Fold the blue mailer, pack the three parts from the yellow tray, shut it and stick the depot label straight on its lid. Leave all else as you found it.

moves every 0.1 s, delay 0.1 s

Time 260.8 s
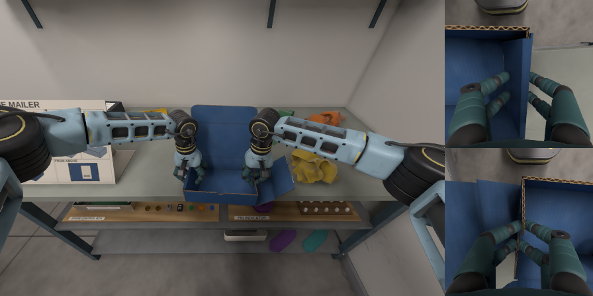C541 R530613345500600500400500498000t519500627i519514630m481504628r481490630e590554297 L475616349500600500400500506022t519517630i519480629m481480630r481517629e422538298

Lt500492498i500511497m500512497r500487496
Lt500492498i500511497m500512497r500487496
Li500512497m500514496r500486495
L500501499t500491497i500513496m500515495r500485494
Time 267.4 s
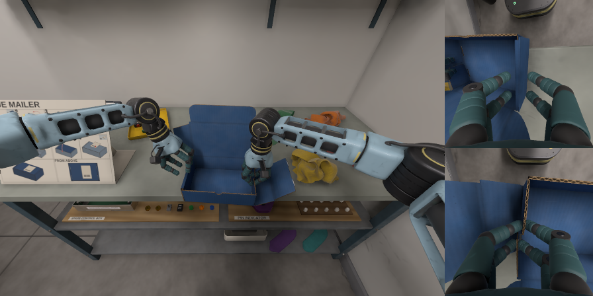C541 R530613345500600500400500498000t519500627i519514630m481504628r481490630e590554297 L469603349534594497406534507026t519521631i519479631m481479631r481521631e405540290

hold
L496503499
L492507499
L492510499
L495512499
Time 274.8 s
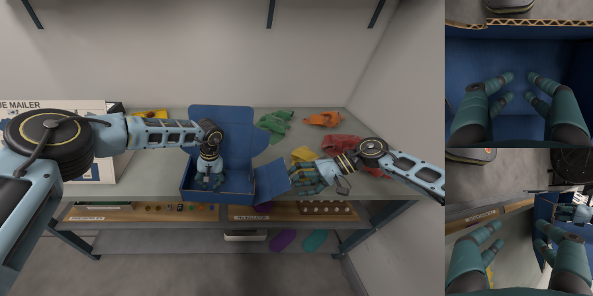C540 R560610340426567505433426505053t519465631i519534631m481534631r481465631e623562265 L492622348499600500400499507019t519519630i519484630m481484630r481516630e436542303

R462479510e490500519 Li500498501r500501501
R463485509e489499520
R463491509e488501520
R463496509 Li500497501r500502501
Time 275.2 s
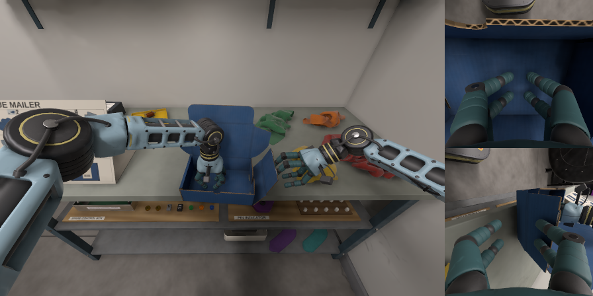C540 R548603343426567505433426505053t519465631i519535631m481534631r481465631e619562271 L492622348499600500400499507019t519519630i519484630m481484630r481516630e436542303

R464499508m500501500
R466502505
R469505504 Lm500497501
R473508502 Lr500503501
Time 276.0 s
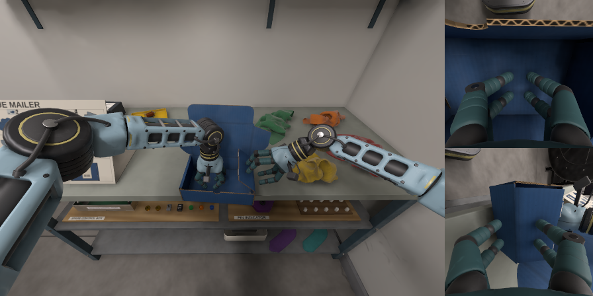C540 R529607346429570505430428505053t519465631i519534631m481534631r481465631e611563282 L492622348499600500400499507019t519519630i519484630m481484630r481517630e436542303

R487510501499500483500 Li500497501
R492506501m500502501
hold
R499502500i500501500
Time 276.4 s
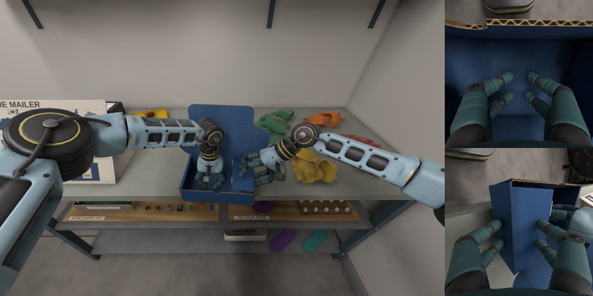C540 R526610346441580504420440506053t519465631i519535631m481536631r481465631e608561286 L492622348499600500400499507019t519519630i519484630m481483630r481516630e437542303

hold
hold
R497504500499500493500t500505500m500501500r500505500
R495506499498500486500m500500499
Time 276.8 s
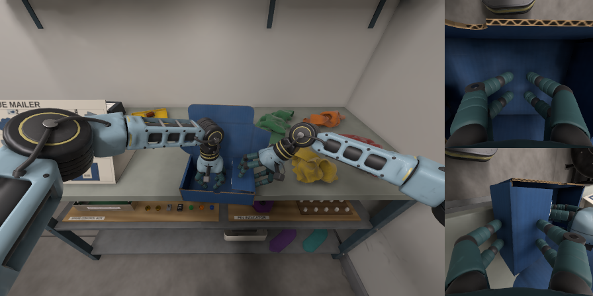C540 R526610346441581504419441506054t519465631i519535631m481537632r481465631e607561286 L492622348499600500400499507019t519519630i519484630m481483630r481516630e436542303

R495508500498500480500t500505500r500505500
R496509500498500478500t500504499i500492499m500492499r500506499
R497509500499500477500t500504499i500489499m500490499r500507499
R498508500499500477500t500505499i500488499m500489499r500508499
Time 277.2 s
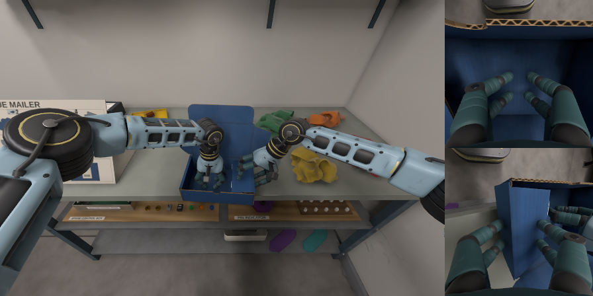C540 R525612346459591502409459507047t519471631i519533630m481535631r481470631e601556292 L492622348499600500400499507019t519519630i519484630m481483630r481516630e436542303

R499508500499500477500m500493500r500507499
R499508500498500478500i500494499
R500508500498500478500t500502500m500498500
R500506500499500479500
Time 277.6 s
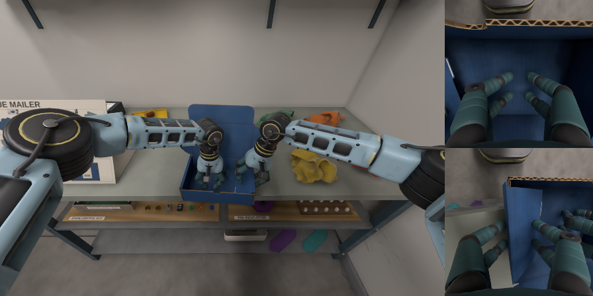C540 R525615346483599501402483507036t519474630i519526630m481528630r481475630e592553297 L492622348499600500400499507019t519519630i519484630m481483630r481516630e437542303

R502504499499500484500i500498500m500498499
R503502499
R505501499m500499500
R505500500t500505500i500494500m500495500r500506500
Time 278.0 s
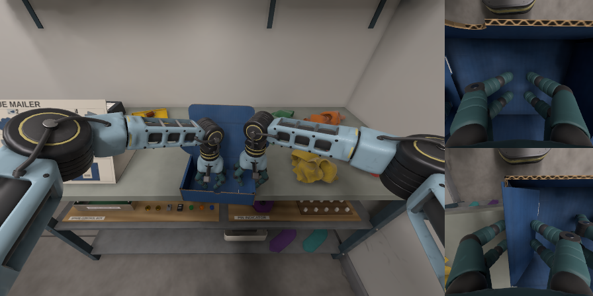C540 R526616346499600500400499508034t519475630i519525630m481527630r481477630e587551299 L492622348499600500400499507019t519518630i519483630m481483630r481516630e437542303

Rr500505500
Ri500493499m500494499r500505499
R500500500t500504500i500492499m500493499r500504499 L500500500500500500500
Rr500504499
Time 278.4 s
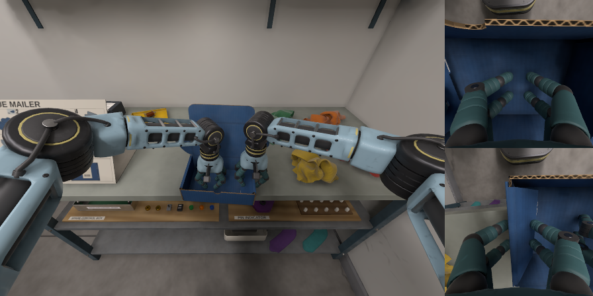C540 R527615346500600500400500508028t519480630i519524630m481525630r481481630e587551299 L492622348499600500400499507019t519518630i519483630m481483630r481516630e437542303

hold
Rt500502499i500493498m500494498r500505498 Lt500501500
Rt500503499i500492498m500494498r500507498
Rt500504498i500491497m500493498r500508497
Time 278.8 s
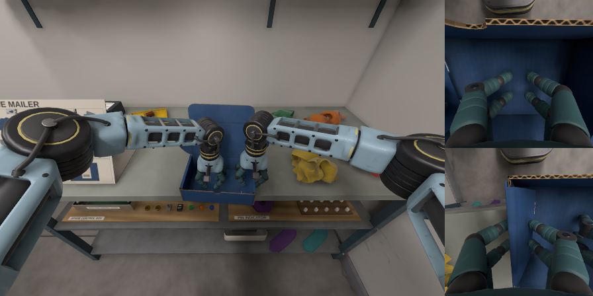C541 R527615345500600499400500508024t519481630i519521630m481522630r481482629e587551299 L492622348499600500400499507020t519519631i519482630m481482630r481518631e436541302

R500501498t500505498m500493498r500509497 L499504498
R499501498t500505498i500491497m500493498r500510497 L499507497500500499500
R500501498501500501500t500505498i500491497m500493498r500511496 L498508497
R501499499t500506498i500491497m500493498r500511496 L498508497500500499500
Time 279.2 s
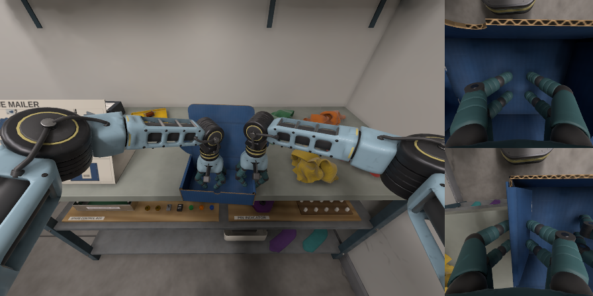C541 R527616345500600500400500508018t519483629i519518629m481518629r481484629e587551299 L492622348499600500400499507020t519519630i519483630m481482630r481518631e436541302

R502499499t500506498i500490497m500492497r500512495
R503498499t500506498i500489496m500491497r500513495 L499508498i500500501m500500501r500501500
Rt500507498i500487496m500489497r500514495 Lt500499500i500501500m500501500r500499500
Ri500486495m500488496r500514494 Li500502500m500502500
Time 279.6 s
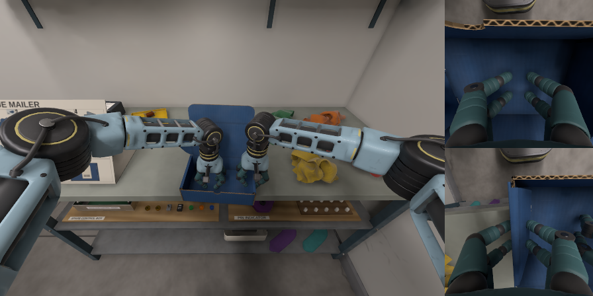C541 R528616345499600500400499508017t519485628i519518629m481518629r481486629e588551298 L492622348500600501400500507020t519519630i519482630m481482630r481517630e436541302

Rt500507498i500484494m500486495r500515494
Rt500507497i500483493m500485494r500516493 Lm500503500r500498500
R500499500t500508496i500482492m500484493r500517492 Lt500498500
R500500500t500509496i500481492m500483493r500518491
R500501499t500510496i500479491m500482492r500519490
Ri500479490m500481491r500520489
Rt500511495i500478490m500480491r500521489 Lt500499500m500502500r500499500
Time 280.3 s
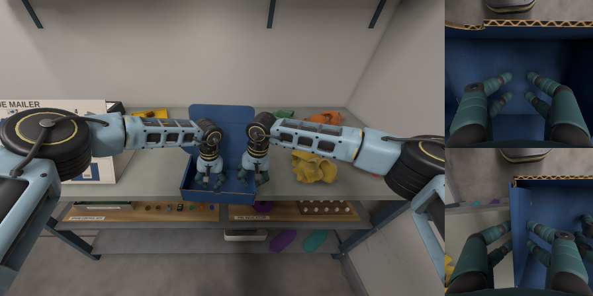C540 R528616345499600501400499508015t519486628i519517629m481517629r481486629e588551299 L492622348500600501400500507020t519519630i519482630m481482630r481517630e436541303

Rt500512495i500477489m500479490r500522488 Li500501500m500501500
Rt500512494i500476488m500478490r500523487 Lr500500499
Rt500513494i500475487m500477489r500524486 Lr500501500
Rt500514493i500474486m500476488r500525485 Lr500499500
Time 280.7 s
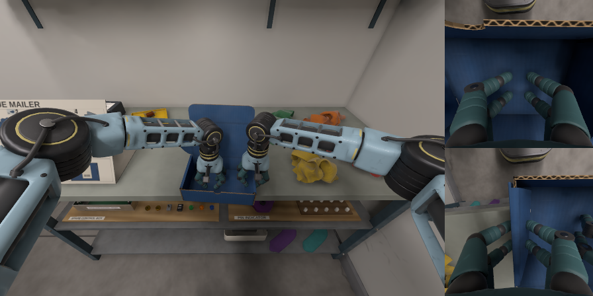C540 R528616345499600500400499508014t519486628i519517629m481517629r481487628e588551299 L492622348500600501400500507020t519519630i519482630m481482630r481517630e436542303

R500498499i500473486m500475487r500526484 Lt500497500i500503499m500504499r500497499
R500496499 Lt500496500i500506499m500506499r500495499
hold
Rt500514494i500477488m500479490r500526485 Lm500505499
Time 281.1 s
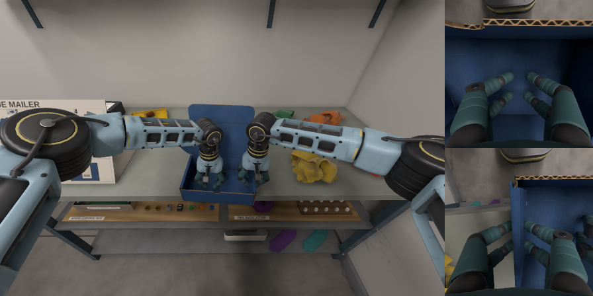C541 R528616345499600500400499508004t519489627i519509626m481509626r481490627e588551298 L492622348500600500400500507016t519519630i519487629m481483630r481514629e436541302

Ri500483491m500485493 Lt500497500i500499500m500503500r500501500
R498497500t500511495 Lt500498500i500497501m500501500r500502501
R499499500 Lt500499500i500496501m500499500r500504501
R498500500i500482490 Lt500500501i500496501m500498501
Lr500503501
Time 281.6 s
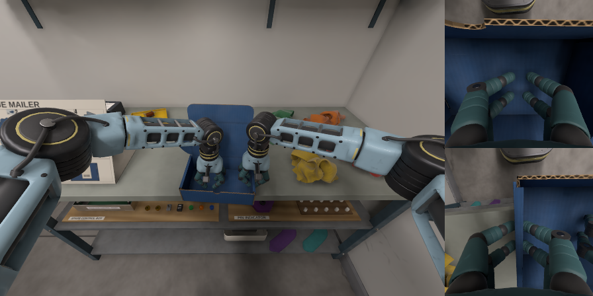C541 R528616345499600500400499508004t519490627i519510627m481510627r481490627e588551298 L492622348499600500400499507016t519518630i519486629m481484629r481515630e436541302

Rm500484492 Li500496501m500498501r500503501
Lt500501501i500496501m500497501r500503501
Rr500524485
Lr500503501
Ri500483491m500485493r500523486
Rt500505498i500492496m500493497r500512494 Lr500504501
Rt500499500i500501500m500501500r500499500
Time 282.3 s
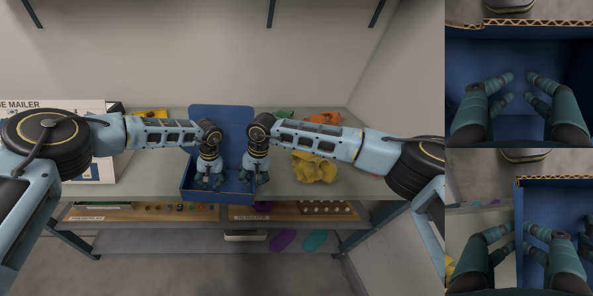C541 R528616345499600500400499508004t519490627i519510627m481510627r481490627e588551298 L492622348499600500400499507018t519518630i519484629m481484630r481515630e436542303

Rt500498500i500502500m500502500r500498500
Rt500497500i500503500m500503500r500497500
hold
hold
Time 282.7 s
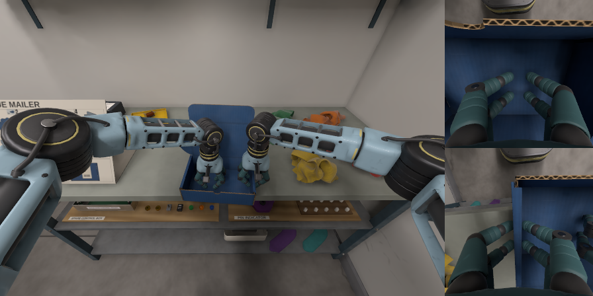C540 R528616345499600500400499508010t519486628i519512627m481512627r481486628e588551299 L492622348499600500400499507018t519518630i519484629m481484630r481516630e436542303

Li500497501
Rr500501499
R500493500
R500481500
R500469500500500502500r500502499
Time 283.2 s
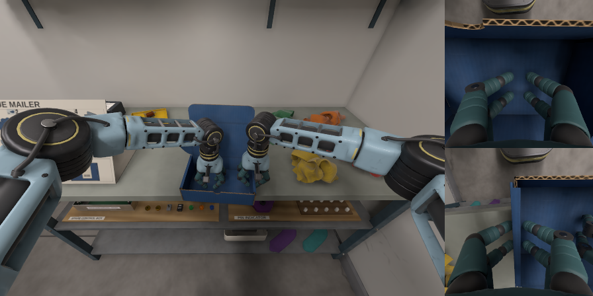C540 R528615345499600500400499508012t519485628i519513627m481513627r481485628e588550298 L492622348499600500400499507018t519518630i519484629m481484630r481516630e436542303

R501461500500500507500t500501499
R508468499501500518500
R519482498502500530500
R523494498502500530500t500496502i500504502m500504502r500496502
